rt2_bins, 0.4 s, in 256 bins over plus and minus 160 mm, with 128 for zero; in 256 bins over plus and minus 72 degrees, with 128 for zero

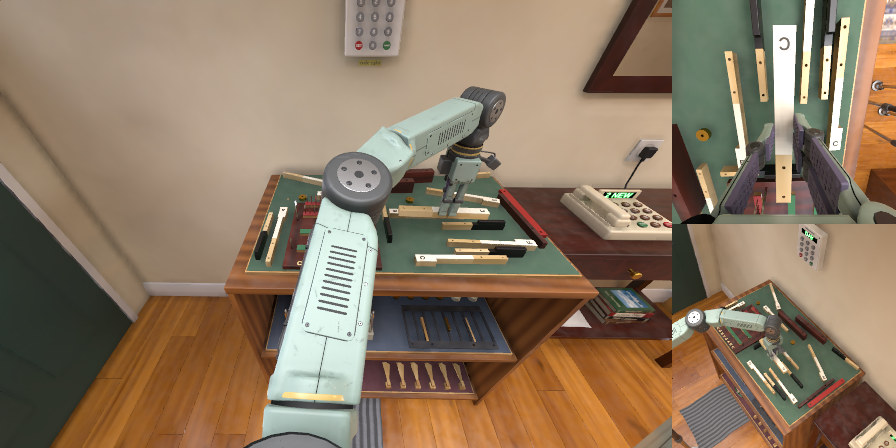R 628 -523 120, 0 0 -100, -89 45 0, 22. Base. Camera 234 -34 519, 71 -31 -64, -40 -92 0

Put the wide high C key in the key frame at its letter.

0 157 178 147 128 128 75 255 128 128 128
